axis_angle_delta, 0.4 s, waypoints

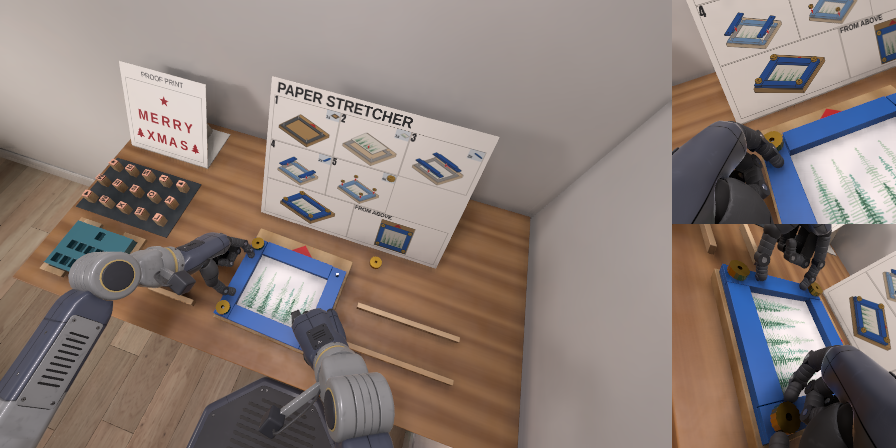R 333 -54 834, 0 1 -100, 70 71 0, 16, tips 16 26 107, 19 68 107, 6 44 69, -10 42 62, -21 41 56. L 411 128 846, -1 -42 -91, -100 3 0, 44, tips 17 -7 123, 15 -89 124, 7 -43 74, -10 -40 66, -21 -39 59. Base. Camera 261 -104 1470, 45 12 -88, 33 -94 4

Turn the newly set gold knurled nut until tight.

right position: 0.1 0.0 0.1; rotation: -0.97 -0.22 -0.07 0.5; gripper: 0.7; thumb: -1.2 0.6 -0.1; index: 1.1 -0.7 0.0; middle: 0.0 0.0 -0.1; ring: 0.0 0.0 0.0; little: 0.0 0.0 0.0
left position: -0.3 -0.1 -0.8; rotation: 0.61 -0.26 -0.75 0.4; thumb: -0.5 -0.1 0.0; index: 0.0 -0.1 -0.1; middle: 0.0 0.0 0.0; ring: 0.0 0.0 0.0; little: 0.0 0.1 0.0
base: 0.0 0.0 0.0
